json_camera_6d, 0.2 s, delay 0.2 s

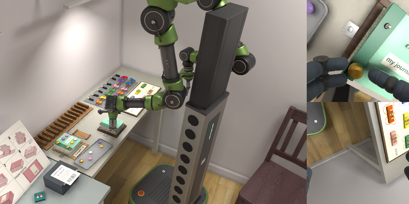R 162 -107 1843, -39 56 73, -68 -71 18, 126, tips 0 -75 146, 12 74 147, -12 74 147. L -234 144 1673, -8 80 59, -6 -60 80, 24, tips 0 21 129, 12 -20 131, -12 -20 130. Base. Camera 1179, 8 -80 -59
{"right": {"position": [0.162, -0.107, 1.843], "rotation": [-0.622, 0.425, -0.658, -0.680, -0.710, 0.184], "gripper": 0.126, "thumb": [0.000, -0.075, 0.146], "index": [0.012, 0.074, 0.147], "middle": [-0.012, 0.074, 0.147]}, "left": {"position": [-0.234, 0.144, 1.673], "rotation": [-0.995, -0.032, -0.093, -0.056, -0.597, 0.801], "gripper": 0.024, "thumb": [0.000, 0.021, 0.129], "index": [0.012, -0.020, 0.131], "middle": [-0.012, -0.020, 0.130]}, "base": [0.000, 0.000, 0.000]}

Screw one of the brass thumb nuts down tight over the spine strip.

{"right": {"position": [0.162, -0.107, 1.843], "rotation": [-0.622, 0.424, -0.658, -0.680, -0.710, 0.185], "gripper": 0.126, "thumb": [0.000, -0.075, 0.146], "index": [0.012, 0.074, 0.147], "middle": [-0.012, 0.074, 0.147]}, "left": {"position": [-0.234, 0.144, 1.673], "rotation": [-0.995, -0.033, -0.092, -0.054, -0.596, 0.801], "gripper": 0.007, "thumb": [0.000, 0.011, 0.126], "index": [0.012, -0.011, 0.129], "middle": [-0.012, -0.012, 0.129]}, "base": [0.000, 0.000, 0.000]}
